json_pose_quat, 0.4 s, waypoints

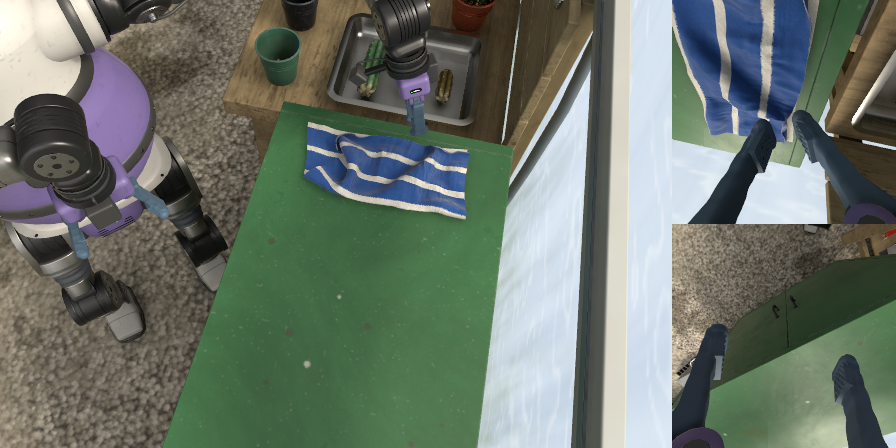R 440 67 1190, 0 0 -100, 0 100 0, 100. L 444 575 1080, 28 10 -96, -90 37 -22, 19. Camera 876 136 1886, -37 24 -90, 52 85 1
{"right": {"position": [0.440, 0.067, 1.190], "rotation": [0.000, 0.000, 1.000, 0.000], "gripper": 0.100}, "left": {"position": [0.444, 0.575, 1.080], "rotation": [0.145, -0.559, 0.816, -0.036], "gripper": 0.019}}

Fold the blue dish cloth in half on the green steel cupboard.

{"left": {"position": [0.416, 0.524, 1.082], "rotation": [0.089, -0.720, 0.688, -0.011]}}
